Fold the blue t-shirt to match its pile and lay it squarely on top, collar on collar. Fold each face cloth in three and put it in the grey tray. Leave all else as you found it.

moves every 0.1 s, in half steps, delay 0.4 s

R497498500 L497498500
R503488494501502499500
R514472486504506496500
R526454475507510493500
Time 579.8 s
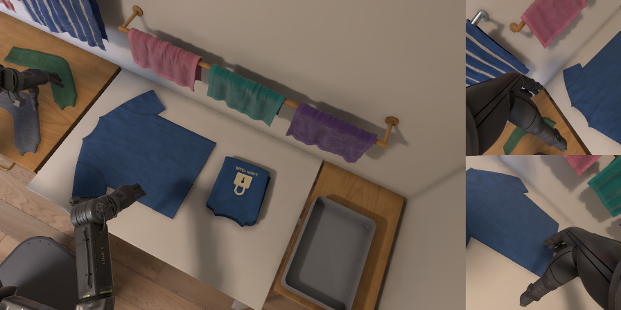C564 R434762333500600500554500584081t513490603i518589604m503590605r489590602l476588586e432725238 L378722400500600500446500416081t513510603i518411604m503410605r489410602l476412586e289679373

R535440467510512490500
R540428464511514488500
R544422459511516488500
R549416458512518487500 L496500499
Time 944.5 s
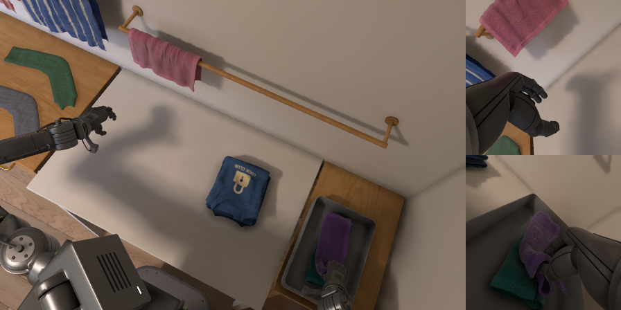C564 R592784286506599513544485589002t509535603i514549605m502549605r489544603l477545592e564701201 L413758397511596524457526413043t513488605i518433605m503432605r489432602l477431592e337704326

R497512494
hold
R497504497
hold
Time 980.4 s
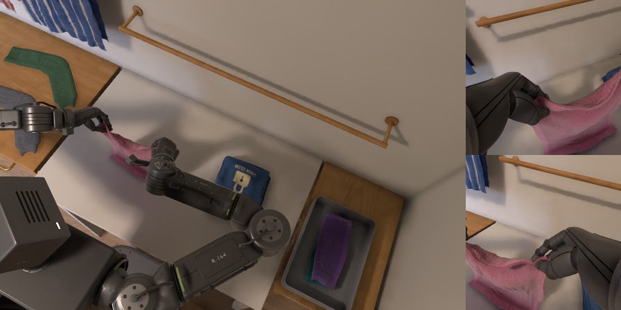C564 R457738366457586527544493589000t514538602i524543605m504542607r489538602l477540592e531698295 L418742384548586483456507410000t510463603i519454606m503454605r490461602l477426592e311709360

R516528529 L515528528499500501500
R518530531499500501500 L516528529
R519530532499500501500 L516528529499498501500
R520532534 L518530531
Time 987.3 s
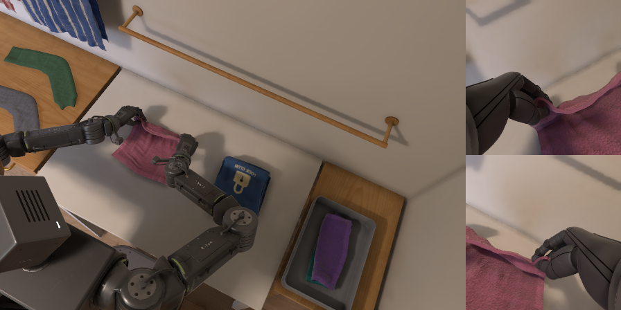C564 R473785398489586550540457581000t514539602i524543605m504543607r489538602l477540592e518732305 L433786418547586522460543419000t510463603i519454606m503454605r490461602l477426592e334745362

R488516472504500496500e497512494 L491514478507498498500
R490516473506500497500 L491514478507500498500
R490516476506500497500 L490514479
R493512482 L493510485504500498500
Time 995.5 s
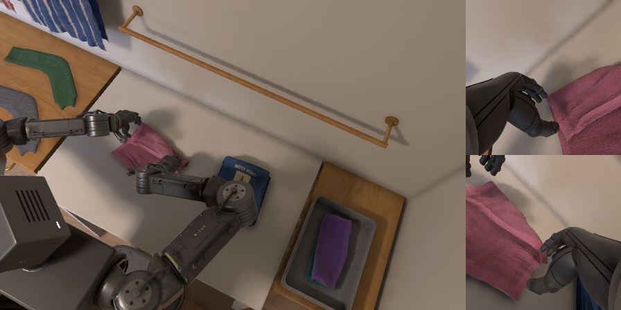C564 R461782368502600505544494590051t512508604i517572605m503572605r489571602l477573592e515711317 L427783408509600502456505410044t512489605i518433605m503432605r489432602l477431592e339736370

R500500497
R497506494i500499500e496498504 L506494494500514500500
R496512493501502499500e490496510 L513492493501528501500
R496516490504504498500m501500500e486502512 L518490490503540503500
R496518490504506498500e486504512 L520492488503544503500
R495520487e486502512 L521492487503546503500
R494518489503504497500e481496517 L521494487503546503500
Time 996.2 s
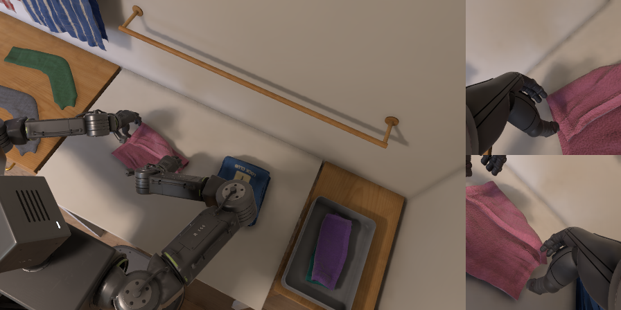C564 R461783368503600505544494590051t512508604i518571606m503571606r489571602l477573592e515711317 L428783408509600501452505412044t512489605i518433605m503432605r489432602l477431592e339736370

R496516490504504498500e481492517 L522494485503546503500
R497514492504504498500e481488517 L522496483503546503500
R497514492504504498500i499500500e479484519 L524496484503546503500
R497512492503504497500e475486520 L525496483502546504500
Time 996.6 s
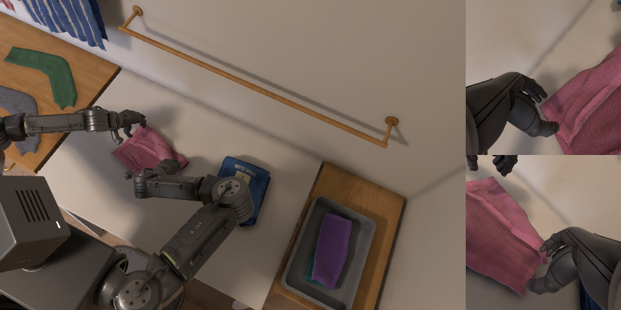C564 R460786366504600507546492588050t512508604i518571605m504571606r489571602l477573592e512711319 L431781406507600501431506428044t512489605i518433605m503432605r489432602l477431592e338733372

R496510493503504497500m500500499e476488519 L525496483502546504500
R497508494501504499500e478484517 L526498481500546503500
R498506496503504500500e479482516 L529500481499544501500
R500502494504504498500e480482515 L532500478497544503500
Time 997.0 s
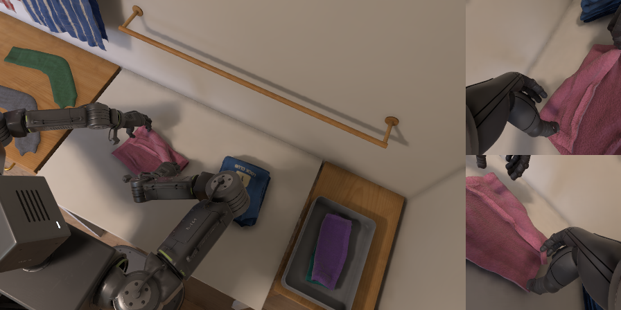C564 R460789365505599509548490587050t512508604i518571605m504571606r489571602l477573592e509709322 L435781404505600501415505447044t512489605i518433605m503432605r489432602l477431592e340730373

R501500496e485488510 L536500477494544503500
R501500496501502499500 L539502474494542503500
L542506471494542503500
Rm500500501 L540508469494542503500
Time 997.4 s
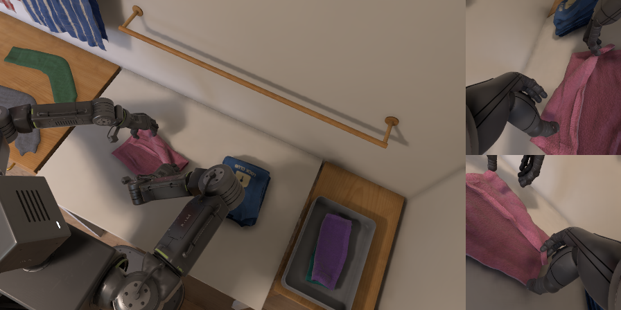C564 R459791365506599510550488586051t512508604i518571605m503571605r489571602l477573592e505707325 L439781401504600500404503472044t512489605i518433605m503432605r489432602l477431592e344729376

L539510471494544503500
L536510474492544503500
L529512478493542504500
L525512483494540503500
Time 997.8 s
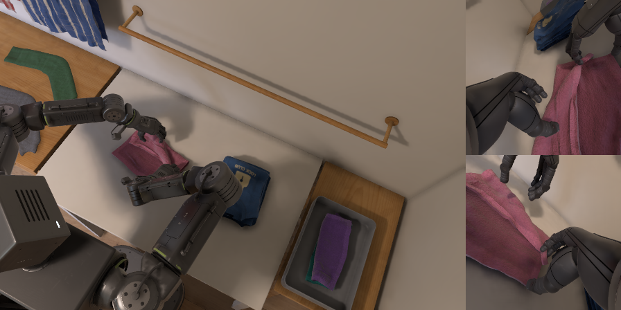C564 R459791365507599512551486585051t512508604i518571605m503571605r489571602l477573592e503705327 L447782397501600496400501501044t512489605i518433605m503432605r489432602l477431592e352729378

Rm501500500 L517516488496530502500
L511520491
L506526494
L501528496
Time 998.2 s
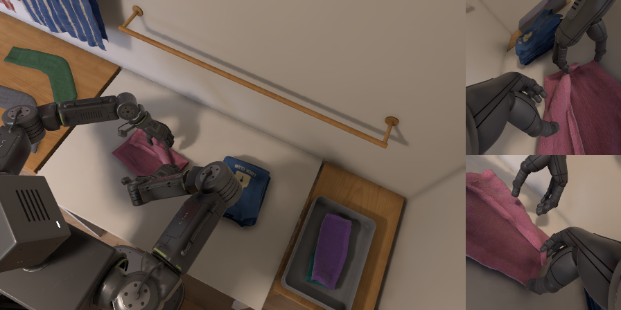C564 R459791365507599512551486585051t512508604i517571605m503571606r489571602l477573592e503705327 L452784393497600491404499526044t512489605i518433605m503432605r489432602l477431592e362731379

Ri500500499 L501522496
Rm500500499
hold
hold
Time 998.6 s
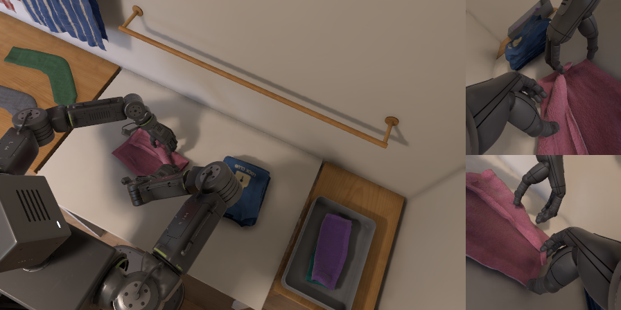C564 R459791364507599512551486585051t512508604i518571605m503571606r489571602l477573592e503705327 L454788391496599490407499536044t512489605i518433605m503432605r489432602l477430592e368733378

hold
Ri499500501 L499500499
L499502499
Rm500500501 L499506499
L500508497
L500508497
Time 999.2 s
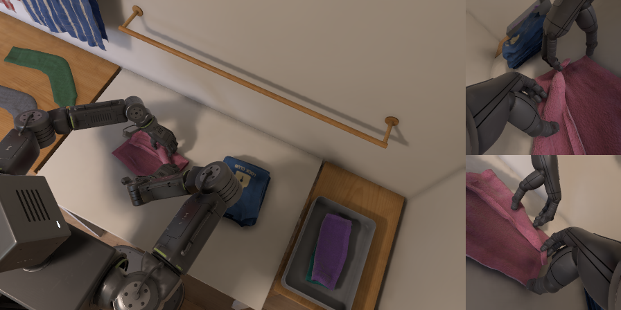C564 R459791364507599512551486585051t512508604i518571604m503571605r489571602l477573592e503705327 L454790391496599490407499536044t512489605i518433605m503432605r489432602l477430592e369734377

L500508497
Rm501499500 L499508499
L499508499
L500508497
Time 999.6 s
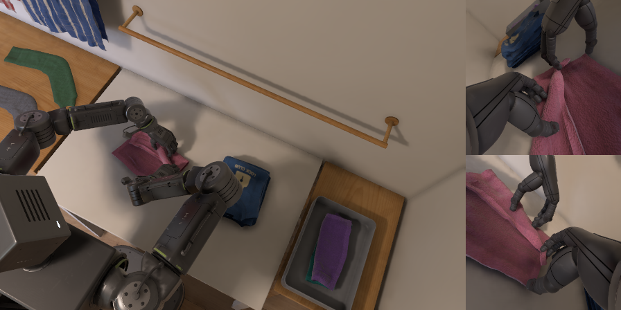C564 R459791364507599512551486585051t512508604i517571606m503571605r489571602l477573592e503705327 L454791391496599490407499536044t512489605i518433605m503432605r489432602l477430592e369735377

L500508497
Ri500501500 L500508497
L499508499
L500508497
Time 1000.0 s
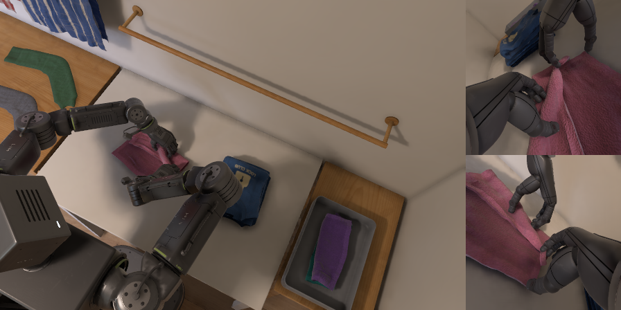C564 R459791364507599512551486585051t512508604i517571606m503571606r489571602l477573592e503705327 L454793391496599490407499536044t512489605i518433605m503432605r489432602l477430592e369735377

Rm500500499
hold
L499498499
hold
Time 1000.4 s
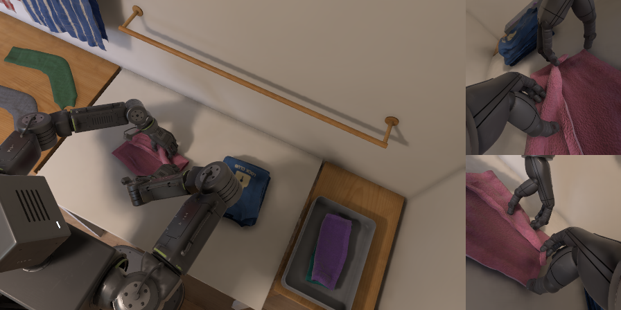C564 R459791364507599512551486585051t512508604i518571606m504571606r489571602l477573592e503705327 L454795391496599490407499536044t512489604i518432605m503432605r490432602l477430592e369736376

Ri500500499
Lm500500501
hold
Rm500499501
R498500496 L500502497
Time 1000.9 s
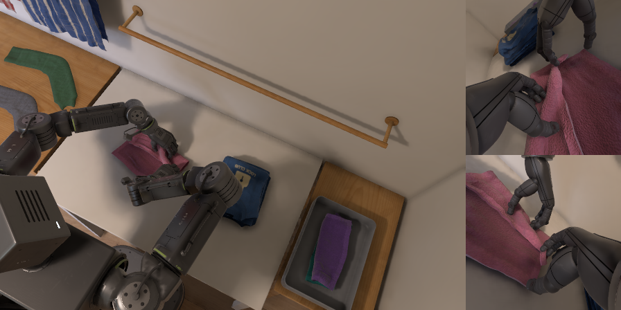C564 R459791364507599512551486585051t512508604i518571606m503572605r489571602l477573592e503705327 L454795391496599490407500536044t512489604i518432605m503432605r490432602l477431592e369736376

R498500493499498501500i500500501 L500504497
R498500487
R498500484499498501500
R498500484499498501500m500501500 L500504497501500501500m500499500
R497500486499496501500
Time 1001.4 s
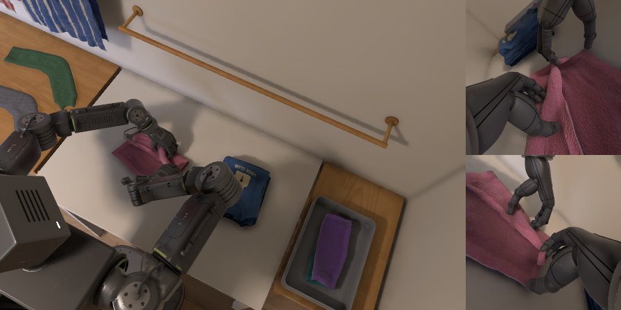C564 R459791364507599512551486585051t512508604i518571605m503571605r489571602l477573592e503705327 L454795391496599490407500536044t512489604i518432605m503433606r490432602l477430592e369736376

R497500486
R497500486497498500500
R495500485496498502500
R495500485
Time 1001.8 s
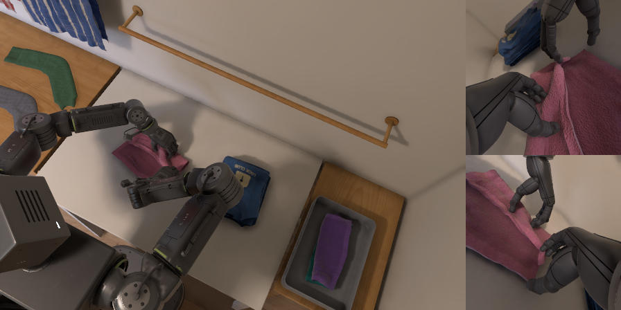C564 R459791362506599511550488586051t512508604i518572606m503571606r489571602l477573592e504705326 L454795391496599490407500536044t513489604i518432605m503433605r490432602l477430592e370736376

R495500485497496503500 Li500500501
R495500485 Lt501500500
R495500485499496501500
R495500485497496500500
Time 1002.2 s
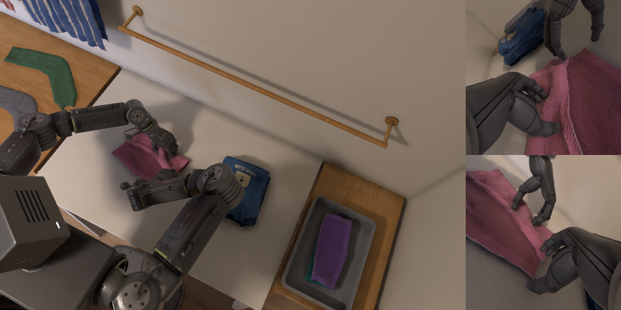C564 R458791360505599509549490587051t512508604i518571606m503572606r489571602l477573592e504705326 L454795391496599491407499536044t513489604i518433605m504433605r490432602l477430592e370736376

R495500485e499496501
R495498485496498502500e499492501
R495498485 Li499499499m499498501
R495498485497498503500
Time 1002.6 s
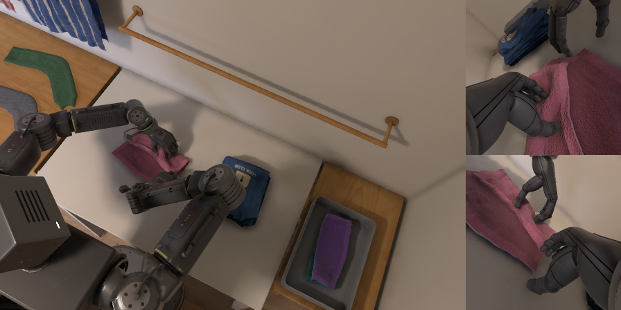C564 R457791358504600508547491588051t512508604i518571606m503572606r489571602l477573592e505706325 L454795391496599491407499536044t513489604i518433606m504433605r490432602l477431592e370736376

R495500485499496501500
R495500485499496501500 Li500499500
R495500487
Lm500498501
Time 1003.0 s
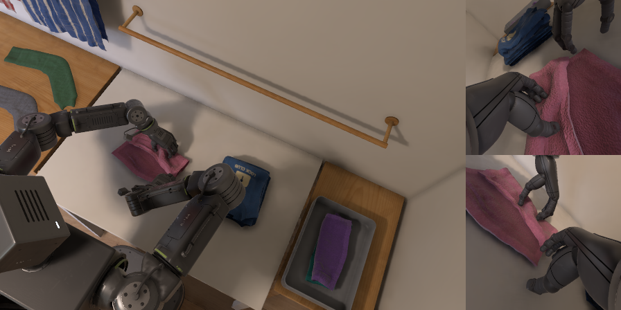C564 R457791355504600506546493589051t512508604i518571606m503572606r489571602l477573592e505705325 L454795391496599491407499536044t513489604i518433606m503433605r490432602l477430592e370736376

R498498496499500501500 Lt500499500
hold
hold
R500500497
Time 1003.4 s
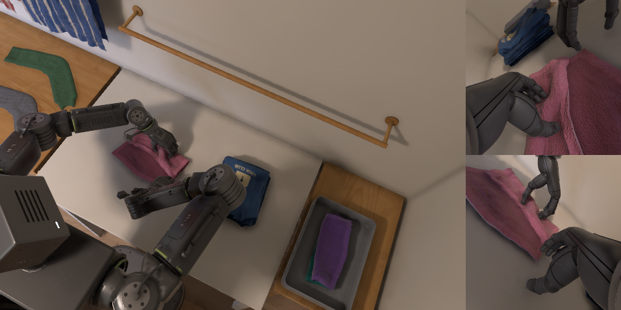C564 R456791352503600505544494589051t512508604i518571606m503572606r489571602l477573592e505705325 L454795391496599491407499536044t513489604i517432605m503433605r490432602l477430592e370736376

Li501500500
hold
R500502500 Lr500499501
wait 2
Lt499500500
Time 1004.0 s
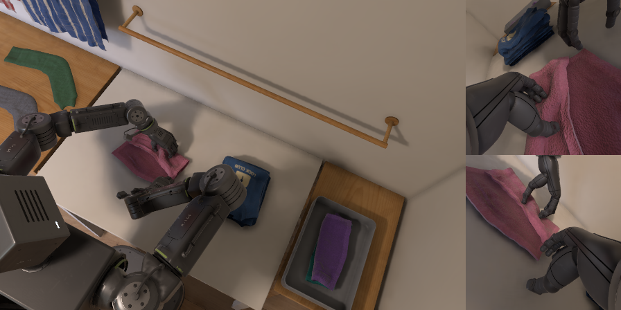C564 R456791352502600505544495589051t512508604i518571606m503572606r489571602l477573592e506705325 L454795391496599491407499536044t513489604i518432605m503432605r490432602l477430592e370736376

hold
Lr500500499
R499498499t500501500i500498500m500498500r500499500l500499500 Li500500501
R495496509500502500500t501505500i500499500
R489494517t500502500m500498500r500498500l500497500 Li499500500
R486494523500504500500t500504500i500498500r500498500l500498500
R486496523500506500500t501511499i500494499m500496499r500496500l500497500
R488496521t500501500i500496500m500497500e480498512
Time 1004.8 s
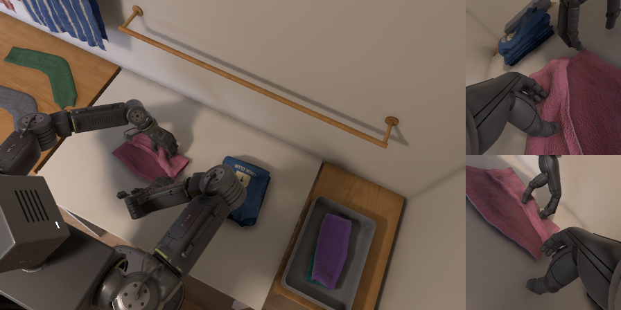C564 R456791352502600505544495589051t512508604i518571606m503571606r489571602l477573592e506705325 L454795391496599491407499536044t513489604i518432605m503432605r490432602l477430592e370736376

R489498520501506499500t500506500i500497500m500496500
R492500517t499496500i500500501m500499500
R492502514t500498500i500499500m500499500l500499500
R493506513500500500500 Li500499500
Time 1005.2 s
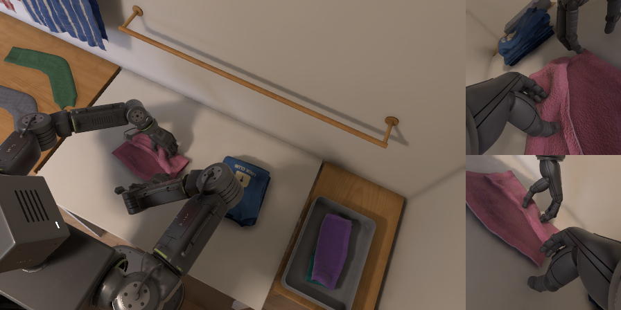C564 R454791355502600505546495589045t513512604i518569606m503569606r489569602l477570592e504705326 L454795391496599491407499536044t513489604i517433605m503433605r490432602l477430592e370736376

R493508510 Lt500499500
Lr499500501
R499504501i500501500 Li501500500m500497500
hold
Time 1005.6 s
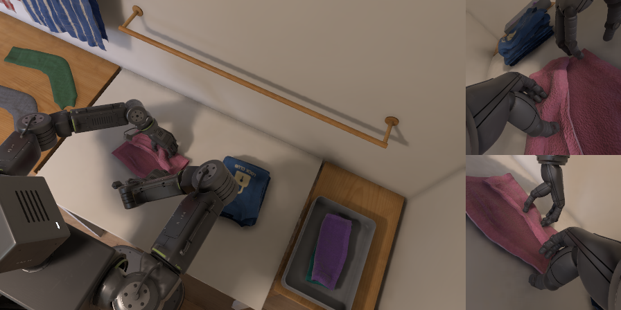C564 R452791359503600505549494587038t513515604i518566606m503566605r489567602l477568592e501705328 L454795391496599491407499536044t513489604i517432605m503432605r490432602l477430592e370736376

hold
Lm500498501
hold
Lr500500499
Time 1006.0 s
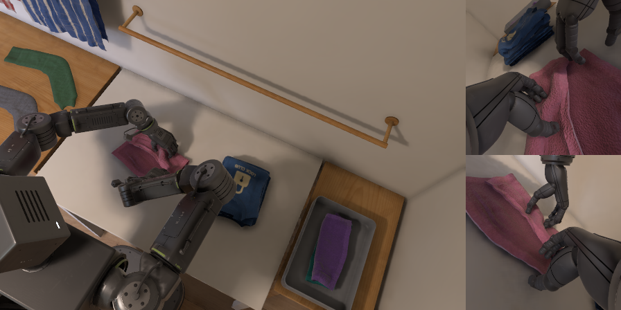C564 R451792361503600505548495587039t513514604i518565605m503565605r489567602l477568592e500707328 L454795391496599491407499536044t513489604i517432605m503432605r489432602l477430592e369736376

hold
R500498500 Lr501500499
hold
Li499500500
hold
Lr500500501
Lm499499501
R501500499 Lt499500500
R501506499
R501510499
R500512497 L499504499
R500512497 Li501500500
R500512497 Lm500499501
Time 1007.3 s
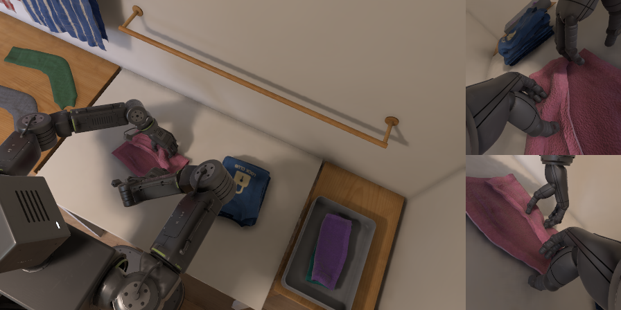C564 R451792361503600505548494587039t513514604i518566605m503565605r489567602l477568592e500707328 L454795391496599491407499536044t513489604i517432605m503432605r490432602l477430592e369736376

R500510497
Lr499500500
hold
R501500499
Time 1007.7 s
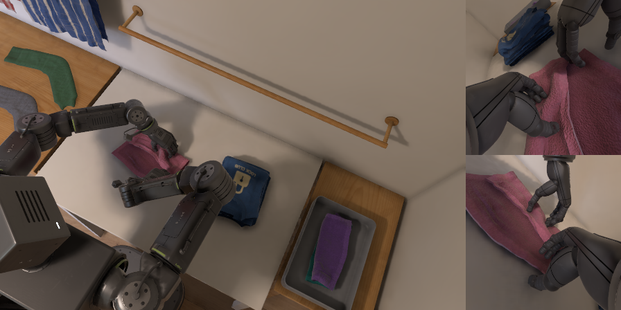C564 R451794361503600505548494587039t513514604i518566605m503565605r489567602l477568592e499708328 L454795391496599491407499536044t512489604i517432605m503432605r490432602l477430592e369736376

Lr500500499
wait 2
R500502500 Li499500500
R500504500 Lt500499500m500499500
R501506499
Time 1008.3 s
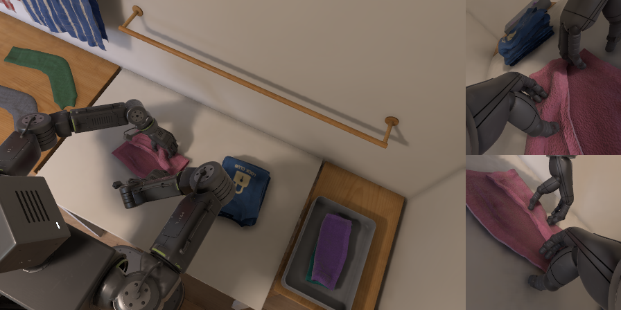C564 R451795361503600505548494587039t513514604i518566605m503565605r489567602l477568592e499709328 L454795391496599491407499536044t512489604i518432605m503432606r489432602l477430592e369736376

R501506499 Lr500500501
hold
Rt500499500m500501500
Lt500501500
Rt500502500i500498500m500499500r500494500l500495500 Li501500500
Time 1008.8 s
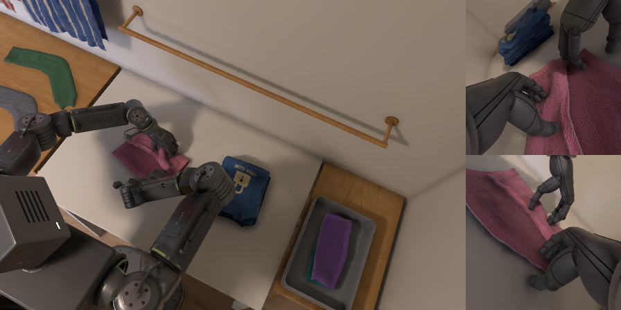C564 R451796361503600505548494587039t513514604i518566605m503565605r489567602l477568592e499710328 L454795391496599491407499536044t512489604i517432605m503432605r489432601l477430592e369736376

Rt500508500i500496500m500498500r500493500l500494500 Lm500500501r501500500
R501504499t501516498i500492499m500496500
Rt502527493i500486497m500493498l500497500
Rt502524492i499486497m500491498r500496500l500496500
Rt499488502i500505501m500501501r500503500l500503500
Ri500511502m500505502
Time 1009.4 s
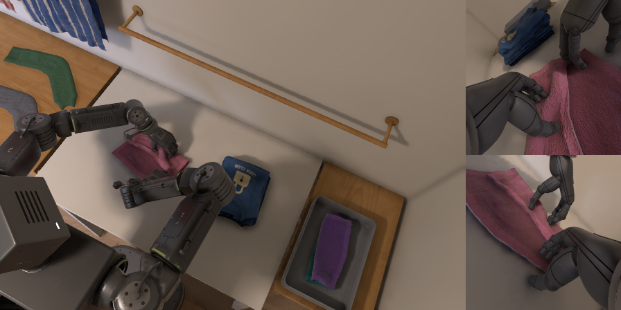C564 R451796361503600505548495587038t513514604i518564605m503565605r489562602l477564592e499710328 L454795391496600491407499536044t513489604i518432605m503432605r489432602l477430592e370736376

Rt498478505i501513502m500507502 Li499500500
Rt499492501i500509501m500505502 Lr499500499
R500504500t500495501i500506501m500504502
Rt500498501i500498501m500499501r500498500l500498500 Lm499500500
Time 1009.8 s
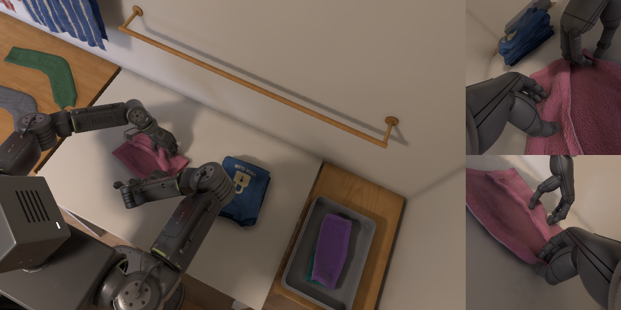C564 R451796361503600505548494587015t513529602i517556604m503558604r489560602l476562592e499710328 L454795391496599491407499536044t513489604i518432605m504432605r490432602l477430592e369736376

Ri500496500m500499500
Rt500501500i500494499m500497499r500497500l500497500 Lr500500501
Rt500504499i500496499r500495500l501494500
Rt501512498i500493499m500496499
R501504499t502522494i500489498m500494499l500497500 Lt500499500i501500500m500501500
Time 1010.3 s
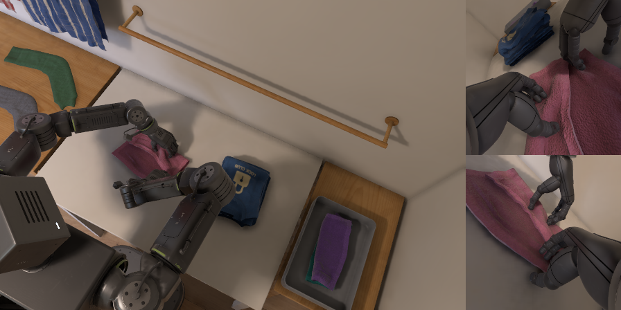C564 R451796361503600505548494587033t512518604i517566606m503563606r489563602l476564592e499710328 L454795391496600491407499536044t513489604i517432605m503432605r489432601l477430592e369736376

Rt503529488i500484495m500491497r500498500l500499500
Rt502519492i500488496m500493498r500497500l500497500
Rt500503500i500496499m500497500r500496500l500496500
R499504499t500500501i499497500 Lm500501501r501500500
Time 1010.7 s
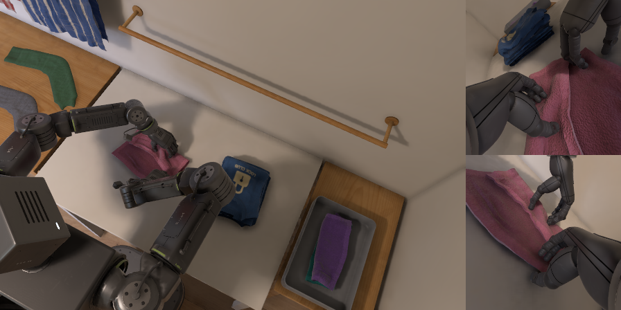C564 R451796361503600505548494587025t512522604i518560605m503559605r489557602l477558592e499710328 L454795391496599491407499536044t512489604i517432605m503432605r489432602l477430592e370736376

R500504500t500497502m500499501r500497500l500497500
Rt499495502i500498500r500497500 Li500500501
Rt499494503i500500501l500498500
Rt499495502
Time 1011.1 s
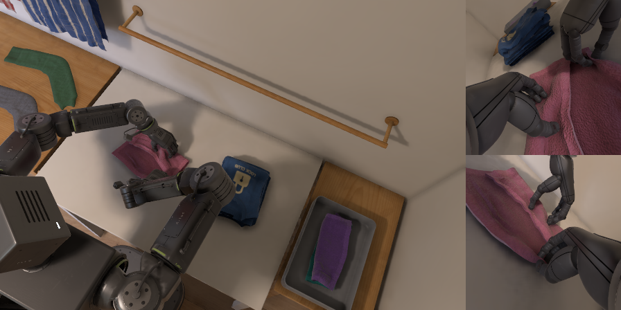C564 R451796361503600505548494587002t514539599i518553603m503553603r489554602l477555592e499710328 L454795391496599491407499536044t513489604i518433605m503432605r489432602l477430592e369736376

Rt500496501m500501501 Lt501500500
Rt500496501i500502501r500502500l500502500 Lt501500500r499500500
Rt500495501i500501501m500501501r500503500l500503500 Lt500500501i500500499
Rt500500501m500502501r500499500l500499500 Lt499500500
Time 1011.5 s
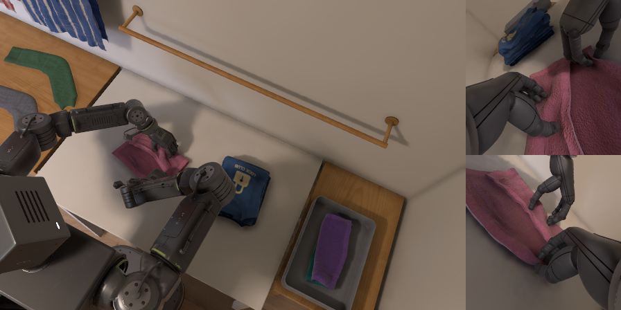C564 R451796361503600505548494587006t513533603i517551604m503552604r489550602l477552592e499710328 L454795391496600491407499536044t513489604i518433606m503432605r490432602l477430592e369736376

Rt501506499i500499500m500500501 Li499499499
Rt501510497i500497499m500499500r500497500l500497500 Lr500500499
R501504499t501515494i500493497m500497499r500498500l500498500
Rt501511496i500493498
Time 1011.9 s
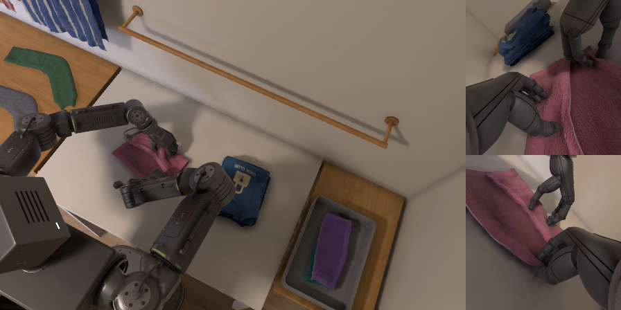C564 R451796361503600505548494587010t513528604i517551605m503552604r489552602l477553592e499710328 L454795391496600491407499536044t513489605i518433606m503432605r489432602l477430592e370736376

Rt502517492i500490497m500495499 Lr500499500
Rt503522488i499487495m500494498
Rt503523488i499486495m500494498r500499500l500499500 Lm500501500r500500501
Rt503523487i499485494m501494498 Li501500501
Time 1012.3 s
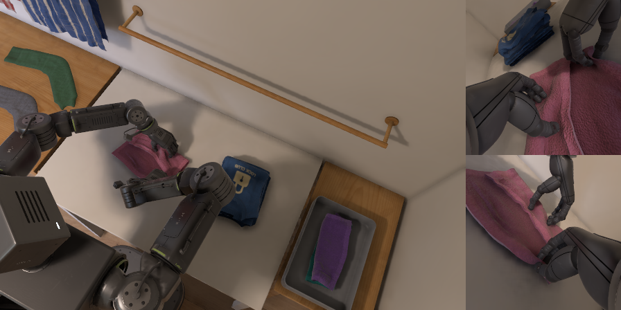C564 R451796361503600505548494587002t514536602i517550604m503551604r489548602l476550592e499710328 L454795391496599491407499536044t512489604i517432605m503432605r489432601l477430592e370736376

R501506499r500498500l500498500 Lt501500500
Rt503523487i500484494m501493498 Lt501500500m500501500
R501504499
Lt500500499
Rt504524487i501484494r500499500 Lt499500500
Rm500493497 Li500500499
Rl501499500
Rt503524486i499483493r500499500
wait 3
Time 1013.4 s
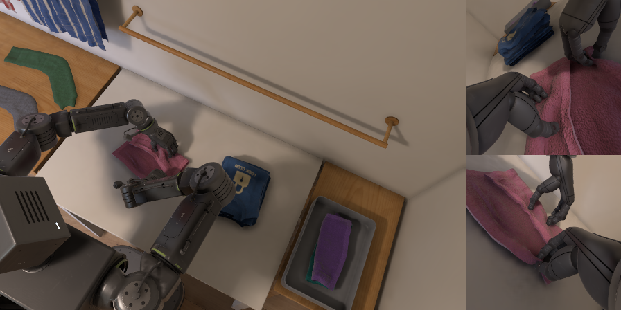C564 R452796361503600505548494587000t514537602i518550605m504549604r489546602l476548592e499710328 L454795391496600491407499536044t513489604i518433605m503432605r489432602l477430592e370736376

R499498499499502501500
R497496497
R496494496497504500500m500493497
R496492496497504500500 Lt500499500i500500501
R496492496499504501500t502524486
R497496494500504500500e493494504
R496498493500506500500e486490509
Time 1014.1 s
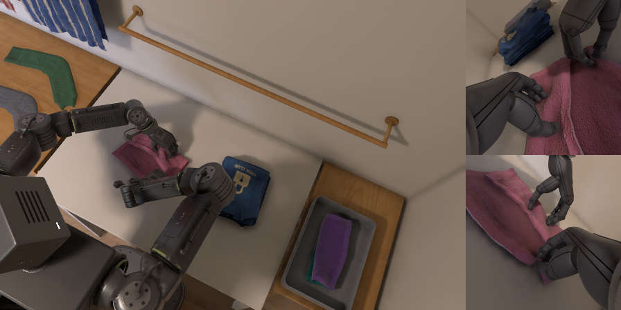C564 R452796361503600505549495587000t515537602i520550605m504548604r489545602l477547592e500710328 L454795391496599491407499536044t513489604i518432605m503432605r489432602l477430592e370736376

R494498492500506500500e480486512
R493498493500506500500e480484512 Lm500501501r501499499
R493498490500506500500e480482512
R493498490500506500500e478484512
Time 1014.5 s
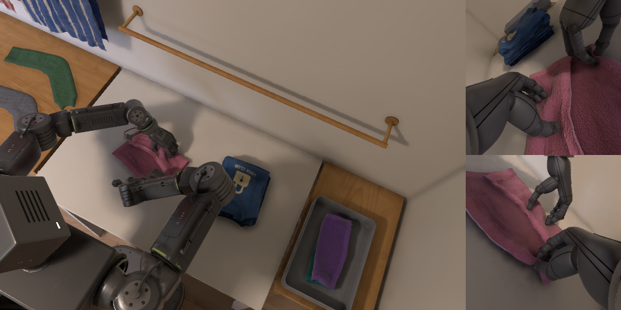C564 R451795360502600504551496586000t515537602i520550605m503548604r489545602l477547592e499709328 L454795391496599491407499536044t513489604i518433606m503432605r489432602l477430592e369736376

R493500490500506500500e479488510
R491500489500506500500e479488510 Li499499499r499500501
R491500489500506500500e479486510 Lt499500500
R491498486500506500500e476486510
